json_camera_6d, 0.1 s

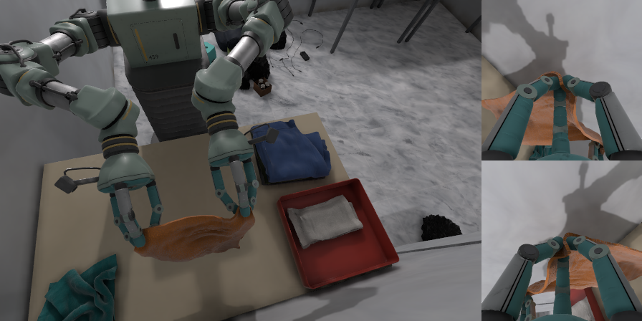R -176 134 413, 28 95 -15, -9 18 98, 1, tips 0 -4 148, 7 9 148, -7 7 148. L 6 90 442, 25 96 -12, 13 -16 -98, 0, tips 0 8 147, 5 -6 147, -5 -7 147. Base. Camera 897, 5 -44 -90
{"right": {"position": [-0.176, 0.134, 0.413], "rotation": [-0.955, 0.264, -0.134, -0.088, 0.179, 0.980], "gripper": 0.001, "thumb": [0.000, -0.004, 0.148], "index": [0.007, 0.009, 0.148], "middle": [-0.007, 0.007, 0.148]}, "left": {"position": [0.006, 0.090, 0.442], "rotation": [0.959, -0.232, 0.164, 0.129, -0.159, -0.979], "gripper": 0.000, "thumb": [0.000, 0.008, 0.147], "index": [0.005, -0.006, 0.147], "middle": [-0.005, -0.007, 0.147]}, "base": [0.000, 0.000, 0.000]}

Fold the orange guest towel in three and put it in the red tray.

{"right": {"position": [-0.175, 0.144, 0.409], "rotation": [-0.959, 0.234, -0.160, -0.111, 0.210, 0.971], "gripper": 0.040, "thumb": [0.000, 0.025, 0.127], "index": [-0.025, -0.014, 0.117], "middle": [0.025, -0.015, 0.117]}, "left": {"position": [0.008, 0.099, 0.439], "rotation": [0.959, -0.232, 0.164, 0.117, -0.205, -0.972], "gripper": 0.037, "thumb": [0.000, -0.019, 0.128], "index": [-0.028, 0.016, 0.116], "middle": [0.025, 0.015, 0.118]}, "base": [0.000, 0.000, 0.000]}
